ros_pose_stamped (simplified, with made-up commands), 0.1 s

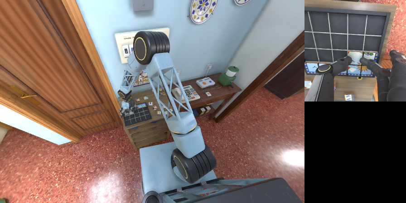R 602 297 38, 0 0 -100, -14 99 0, 22, tips 0 -22 175, 30 105 172, 0 24 177, -30 108 170. Camera 15 190 894, 61 -12 -78, -19 -98 0
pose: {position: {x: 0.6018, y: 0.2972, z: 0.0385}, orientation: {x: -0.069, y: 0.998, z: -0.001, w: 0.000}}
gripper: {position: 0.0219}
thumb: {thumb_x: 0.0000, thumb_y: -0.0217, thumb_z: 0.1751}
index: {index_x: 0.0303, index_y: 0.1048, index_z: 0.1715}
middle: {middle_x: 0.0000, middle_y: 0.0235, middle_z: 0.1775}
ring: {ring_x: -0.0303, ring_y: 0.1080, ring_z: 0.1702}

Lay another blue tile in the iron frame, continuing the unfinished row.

pose: {position: {x: 0.6018, y: 0.2974, z: 0.0393}, orientation: {x: -0.069, y: 0.998, z: 0.000, w: 0.000}}
gripper: {position: 0.0270}
thumb: {thumb_x: 0.0000, thumb_y: -0.0260, thumb_z: 0.1759}
index: {index_x: 0.0303, index_y: 0.1208, index_z: 0.1605}
middle: {middle_x: 0.0000, middle_y: 0.0241, middle_z: 0.1785}
ring: {ring_x: -0.0303, ring_y: 0.1199, ring_z: 0.1611}
